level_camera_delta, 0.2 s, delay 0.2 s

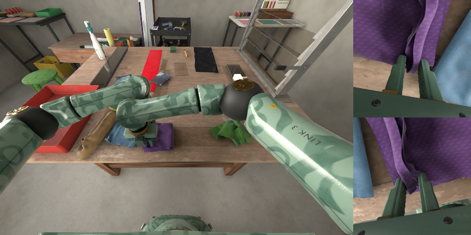R -121 469 248, 5 100 6, 100 -5 -1, 20. L -125 467 356, 5 100 -1, -100 5 2, 20. Base. Head 0 50. Camera 498, 0 77 64, 100 0 0

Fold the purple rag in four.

R480501499500499505500 L480500500500499504500 B500500500
